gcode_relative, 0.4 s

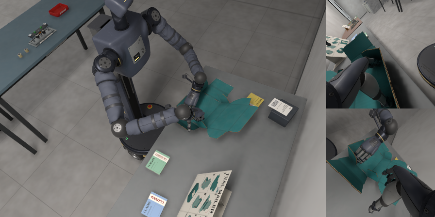R 559 -160 157, 16 -9 -98, 5 99 -9, 71, tips 15 -12 123, 15 104 124, 6 44 74, -10 40 66, -22 39 60. L 441 2 13, 0 0 -100, 9 100 0, 96, tips 15 17 120, 21 -111 122, 4 -111 123, -12 -111 119, -28 -109 99. Base. Camera 837 -760 1255, -36 45 -82, 86 51 -10

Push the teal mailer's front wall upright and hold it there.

T2 G91 G1 X-16.8 Y-37.5 Z0.1 A0.1 B0.1 C6.5 S96.0
